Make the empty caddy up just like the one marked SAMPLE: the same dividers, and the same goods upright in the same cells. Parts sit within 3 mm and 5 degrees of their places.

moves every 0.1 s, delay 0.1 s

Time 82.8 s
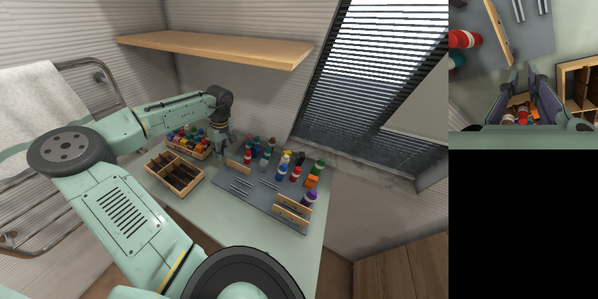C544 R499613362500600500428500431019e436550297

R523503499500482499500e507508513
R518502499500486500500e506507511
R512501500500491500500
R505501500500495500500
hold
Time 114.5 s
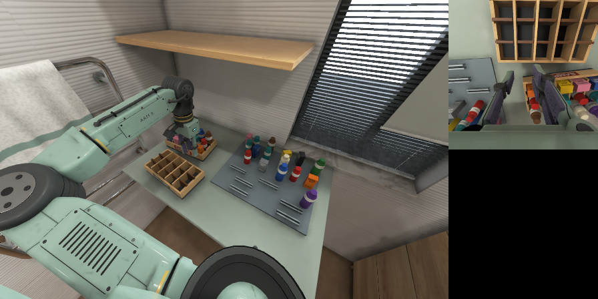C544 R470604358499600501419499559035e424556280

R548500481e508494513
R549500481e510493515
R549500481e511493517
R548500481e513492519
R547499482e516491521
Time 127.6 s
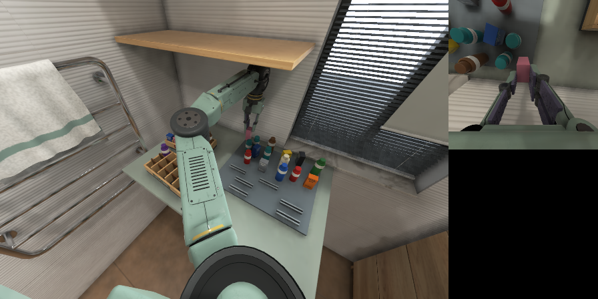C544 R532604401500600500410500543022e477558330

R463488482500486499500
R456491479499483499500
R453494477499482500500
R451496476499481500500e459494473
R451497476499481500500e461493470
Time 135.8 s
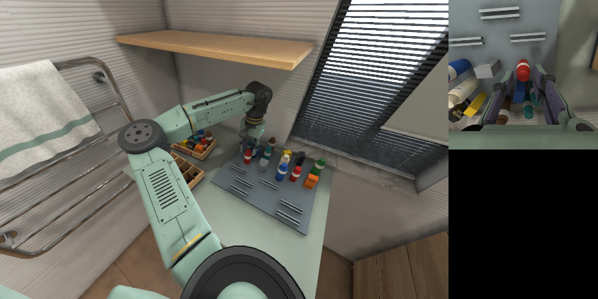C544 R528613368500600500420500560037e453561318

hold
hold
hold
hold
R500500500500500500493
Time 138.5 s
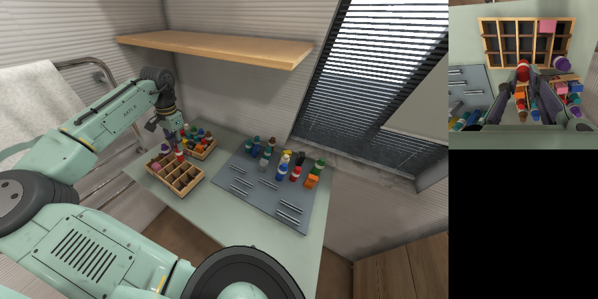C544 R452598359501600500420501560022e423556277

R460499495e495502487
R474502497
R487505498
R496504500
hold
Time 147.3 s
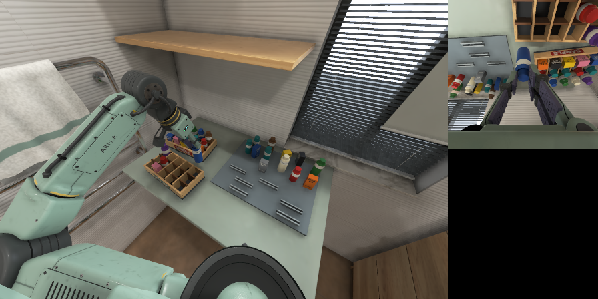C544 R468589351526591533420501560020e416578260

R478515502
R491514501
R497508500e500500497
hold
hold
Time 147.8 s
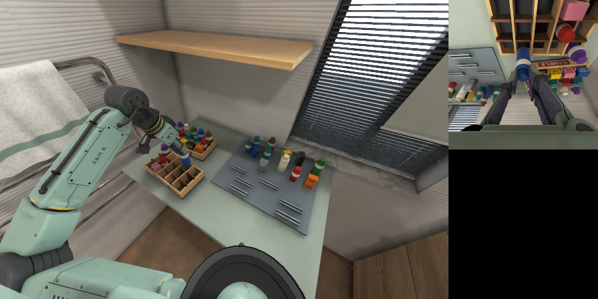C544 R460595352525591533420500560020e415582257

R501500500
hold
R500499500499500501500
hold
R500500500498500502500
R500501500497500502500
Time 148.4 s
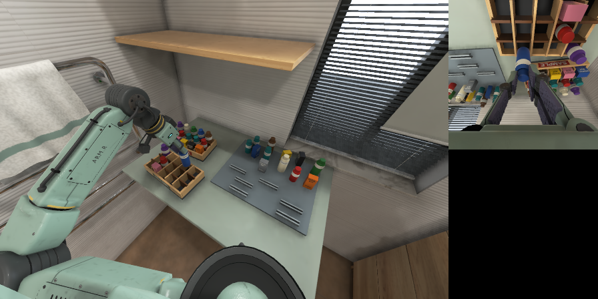C544 R460595352524592532420500560020e415580258

hold
hold
hold
R500506500
R500514500
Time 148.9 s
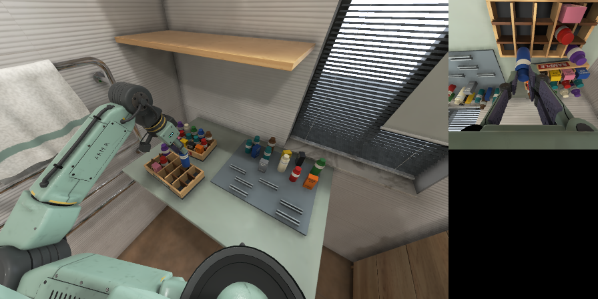C544 R460596352522593529420500560020e415580259

R500521500
R500525500
R500523500e500512494
R500517500
R500509500
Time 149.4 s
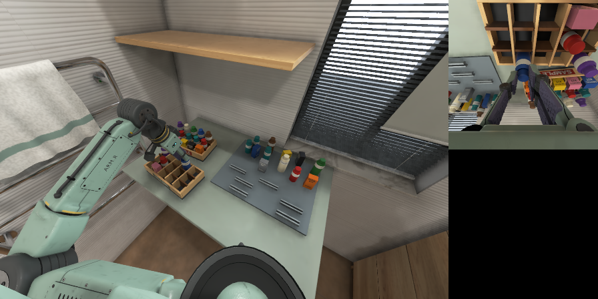C544 R460607352522593529420500560020e415587257

hold
hold
R500501500500500501510
hold
R500500500500500500500
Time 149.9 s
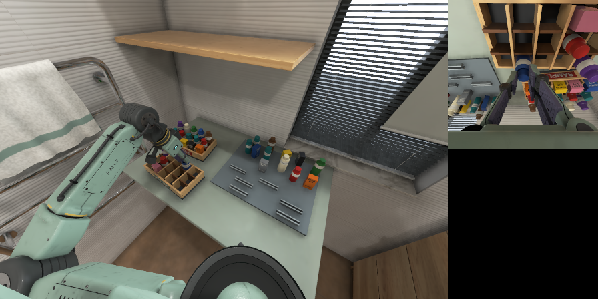C544 R460609352522593530420500560024e416587257

hold
R500496500
R500489500
R502481500
R504474500
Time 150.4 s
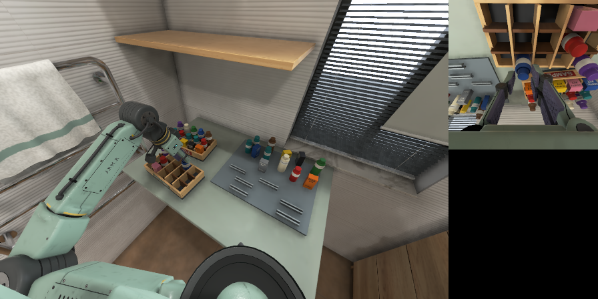C544 R460606352522593530420500560030e415586257

R513476501499500501505
R526486502498500502500e502480518
R539496502496500502500e504481523
R547501502496500503500e507480529
R553503503496500503500
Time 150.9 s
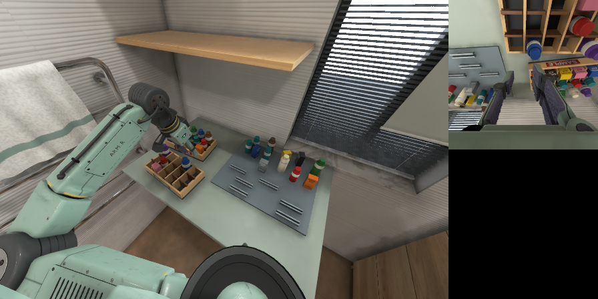C544 R473598352519595526420500559035e417575269

R555503503496500503500
R553503503496500503500e517482541
R553503503495500503500e521479542
R554503503495500503500e526480544
R553503503496500502500e529483542
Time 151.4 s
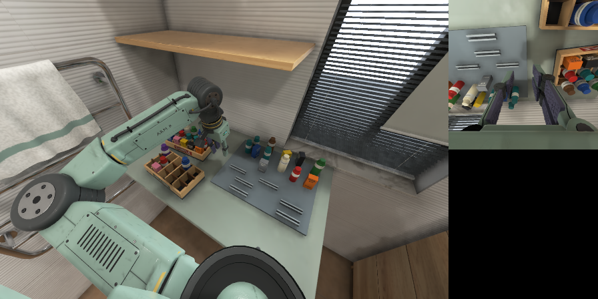C544 R503599354513598518419500559035e428564292

R554503503496500502500
R553503503496500503500
R552504503496501503500e540488539
R554503502496501503500e544488537
R553503502496500503500e545490533
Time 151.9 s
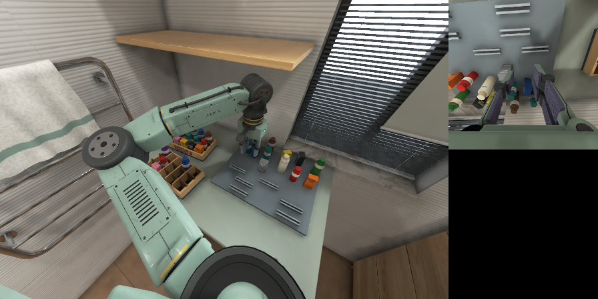C544 R532601355506599509420500560035e450556314

R554503503496500502500e549492531
R553503503496500502500e549494527
R550502503496500502500e549497523
R542502502497500502500e544498518
R528501502499500502500
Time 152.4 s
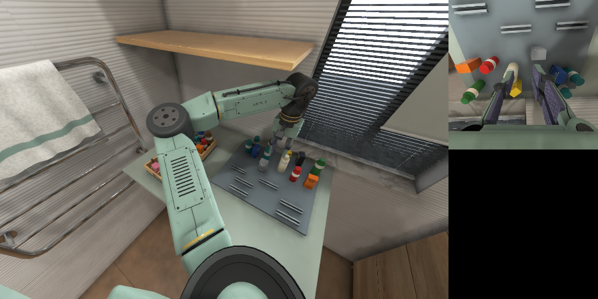C544 R560602357501600501420500560035e476553328

R515500501
R505500500500500500500
hold
hold
hold
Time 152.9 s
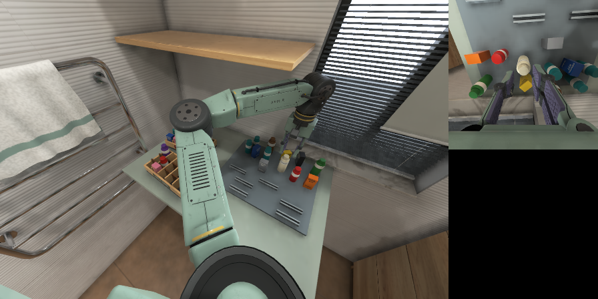C544 R566603357499600500420499560035e481553329

R500507501500500499500
R500513501
R499517500
R500515499500500500478
R500510500
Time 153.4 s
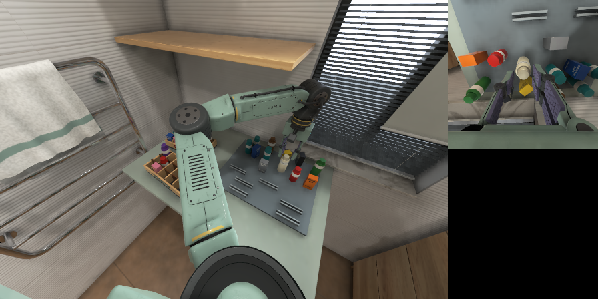C544 R566609357500600500420500560035e480557330

hold
R500501500
hold
hold
hold
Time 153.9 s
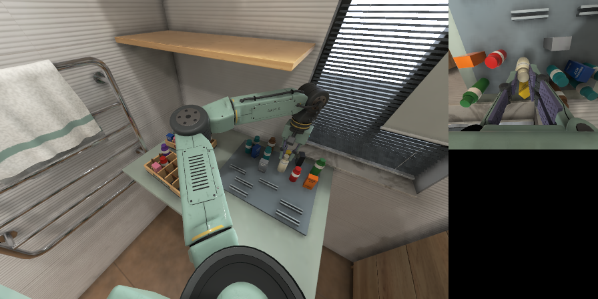C544 R566610357500600500420500560021e480558330

hold
R500494500
R499486499e499490497
R495480494
R488479489
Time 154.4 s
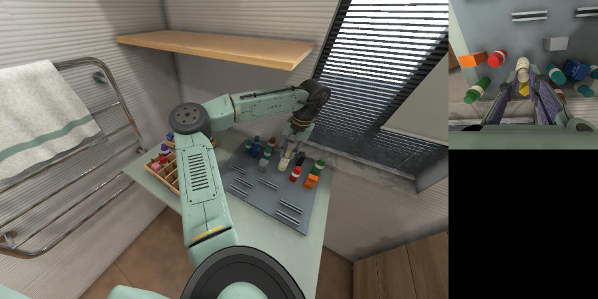C544 R565606357500600500420500560021e479556330

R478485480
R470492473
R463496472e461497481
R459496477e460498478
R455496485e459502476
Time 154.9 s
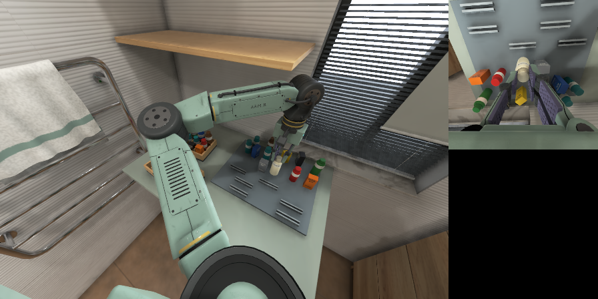C544 R548600344501600501420500560021e461552321

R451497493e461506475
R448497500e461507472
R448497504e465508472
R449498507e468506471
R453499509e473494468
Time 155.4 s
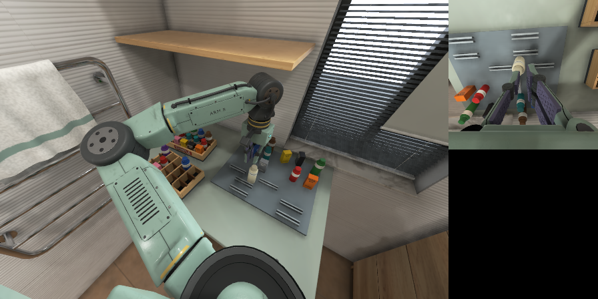C544 R524599343501600500420500560013e444556309

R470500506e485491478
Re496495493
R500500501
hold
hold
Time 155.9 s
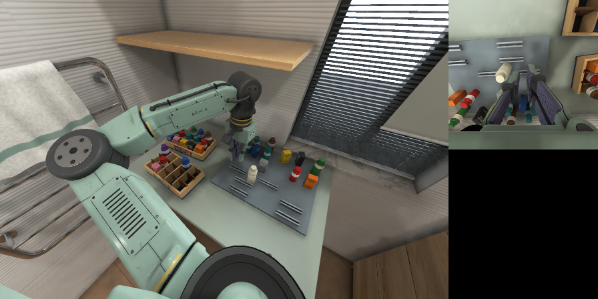C544 R513599345500600500420500560013e437554300

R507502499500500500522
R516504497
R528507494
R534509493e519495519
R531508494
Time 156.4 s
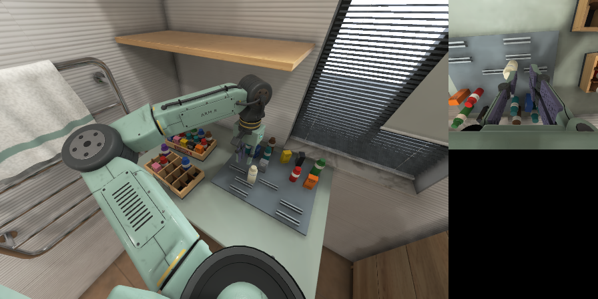C544 R522601343500600500420500560028e440554304

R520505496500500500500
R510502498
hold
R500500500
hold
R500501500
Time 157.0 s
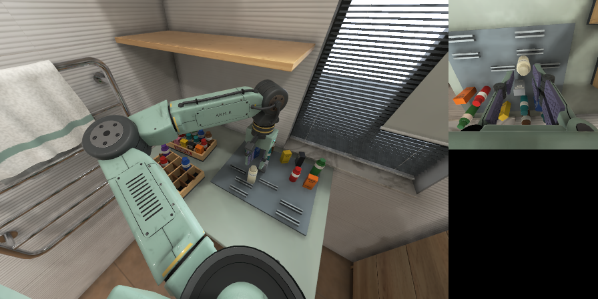C544 R529603342500600500420500560035e446553309

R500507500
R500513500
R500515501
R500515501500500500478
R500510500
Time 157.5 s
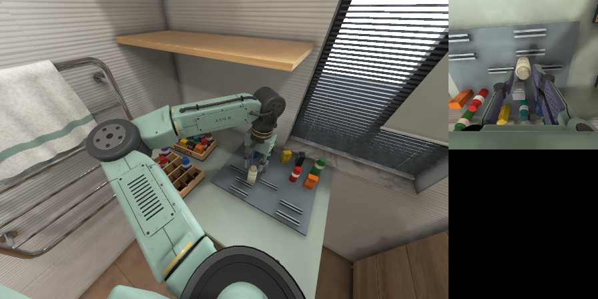C544 R529609342500600500420500560035e445556310

R500505500
hold
hold
hold
hold
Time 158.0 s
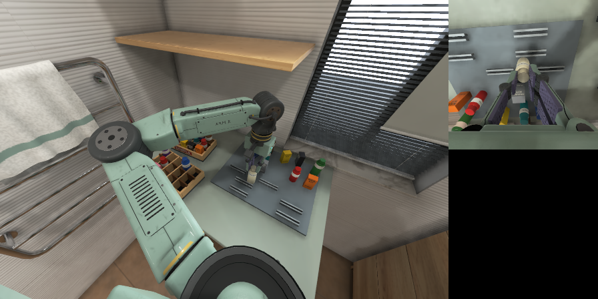C544 R529610342500600500420500560021e445557310

hold
R500493500
R500485500e501489497
R497477501
R492473503
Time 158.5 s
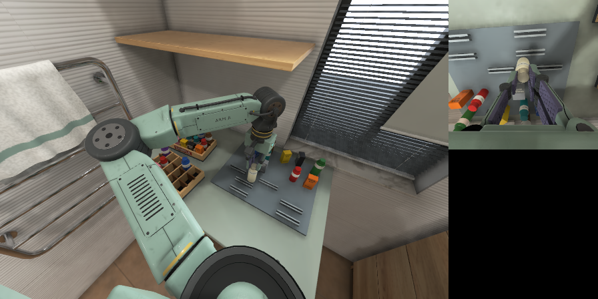C544 R529606342500600500420500560020e445555310

R479481508
R467491513
R457497517e479507480
R454500519e480506479
R451500519e481507479
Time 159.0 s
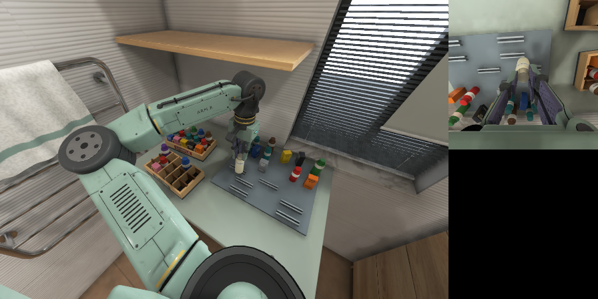C544 R511599350501600500420501560020e437555300

R450500519e484507481
R450500519e486499479
R449500518e489490478
R449498517e490493480
R449496515e491500484
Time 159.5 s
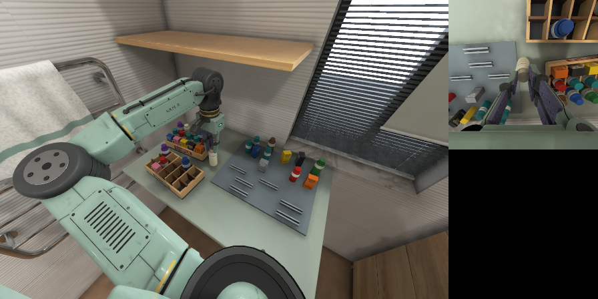C544 R486599359500600499420501560020e430555291

R450493513e493501487
R450490511e495498489
R449490509e495499489
R449493506e495501491
R452497504e495502491
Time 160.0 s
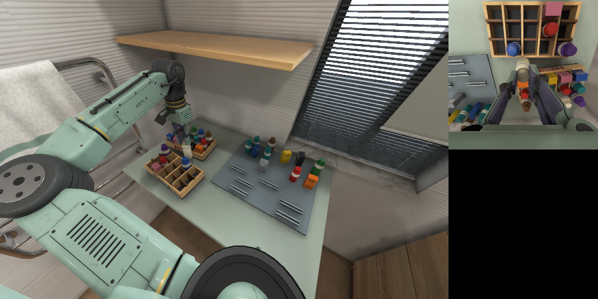C544 R459595365501600500420501560020e426555284

R460499503e496502493
R473503502e498501497
R486505501e498503497
R495504501
hold
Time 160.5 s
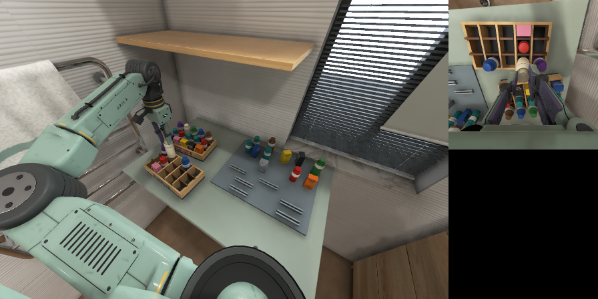C544 R443596366500600500420500560020e424557280

hold
hold
R500506500
R501514501
R501522501
R501526500
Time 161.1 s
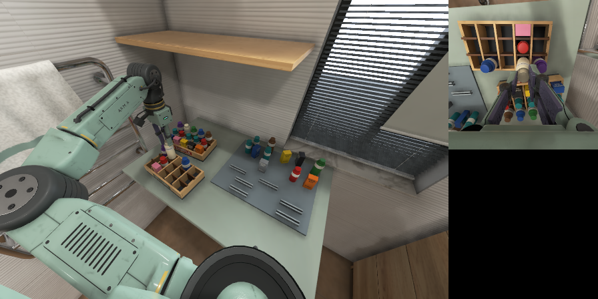C544 R443600367500600500420500560020e423560281

R500523499e497509498
R500516500
R500509500
hold
hold
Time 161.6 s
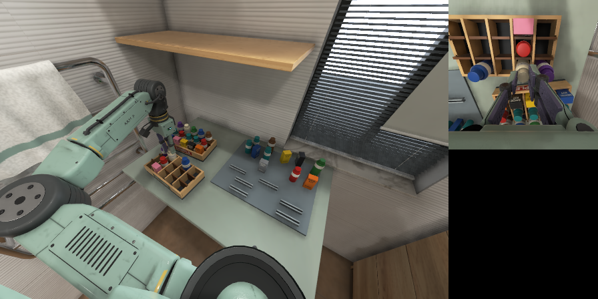C544 R443609367500600500420500560020e422564280

R500500500500500500510
hold
hold
R500499500
R500498500
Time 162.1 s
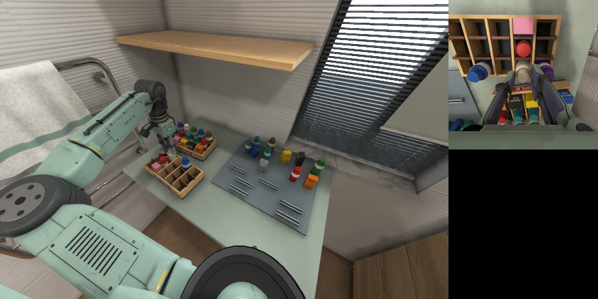C544 R443609367500600500420500560030e422564280

R500492500
R501485500
R504478500
R509475500500499500507
R522482500500498500500e506487507
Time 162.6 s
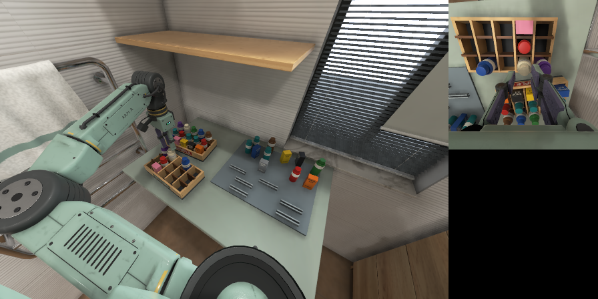C544 R445600367500600500420500559030e424560281

R536492500499497500500e507489509
R548499500500497500500e508493513
R553502500500496500500e509496516
R555503500500496500500e511496519
R554502500500496500500e512496520
